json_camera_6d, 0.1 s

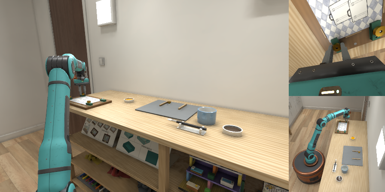R -529 -25 1405, 2 97 23, -74 17 -65, 25. Base. Camera 1180, -2 -97 -23
{"arm": {"position": [-0.529, -0.025, 1.405], "rotation": [0.668, 0.159, -0.727, -0.744, 0.166, -0.647], "gripper": 0.025}, "base": [0.000, 0.000, 0.000]}

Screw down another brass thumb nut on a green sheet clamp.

{"arm": {"position": [-0.528, -0.025, 1.404], "rotation": [0.120, 0.229, -0.966, -0.992, 0.051, -0.111], "gripper": 0.000}, "base": [0.000, 0.000, 0.000]}
